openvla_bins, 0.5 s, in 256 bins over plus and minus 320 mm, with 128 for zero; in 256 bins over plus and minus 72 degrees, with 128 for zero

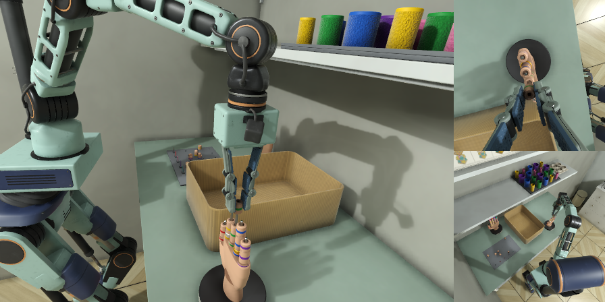R 22 93 503, -6 92 39, -94 8 -33, 18. Base. Camera 531, 6 -92 -39

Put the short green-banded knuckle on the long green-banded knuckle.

127 138 133 128 128 128 0 128 128 128
